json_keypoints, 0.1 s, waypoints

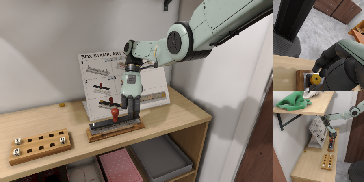R 544 247 67, 2 0 -100, -99 16 -2, 28, tips 19 32 149, 31 79 150, 8 80 150, -13 48 79. Camera -139 291 508, 89 -6 -45, -6 -100 3
{"arm": {"points": [541.3, 247.4, 187.4, 567.9, 243.2, 68.0, 520.2, 251.1, 66.9], "thumb": [19.1, 32.2, 148.9], "index": [30.8, 79.3, 149.9], "middle": [7.9, 80.0, 150.2], "ring": [-13.5, 48.3, 79.3]}}

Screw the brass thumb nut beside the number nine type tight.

{"arm": {"points": [541.5, 247.1, 187.4, 562.8, 243.2, 67.9, 525.7, 250.3, 67.0], "thumb": [19.1, 37.5, 148.9], "index": [30.8, 74.6, 149.8], "middle": [7.9, 74.5, 150.2], "ring": [-13.5, 48.2, 79.1]}}
